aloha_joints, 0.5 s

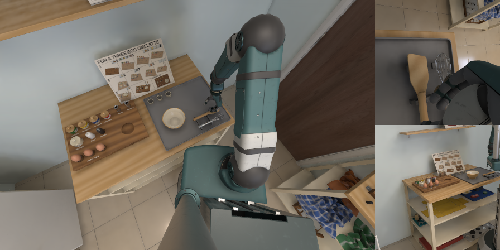R joints -10 43 113 38 118, 458 93 961, -1 54 -84, -38 -78 -49, 29, tips 15 25 124, 21 69 125, 4 68 125. Torso joints 800. Base. Camera -2 179 1727, 39 4 -92, 10 -100 0
[-0.173, 0.749, 1.979, 0.656, 2.059, 0.30, 0.015, 0.025, 0.124, 0.021, 0.069, 0.125, 0.004, 0.068, 0.125, 0.800, 0.000, 0.000, 0.000]

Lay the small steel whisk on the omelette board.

[-0.222, 0.800, 1.931, 0.855, 2.401, 0.30, 0.015, 0.025, 0.124, 0.021, 0.069, 0.125, 0.004, 0.068, 0.125, 0.800, 0.000, 0.000, 0.000]
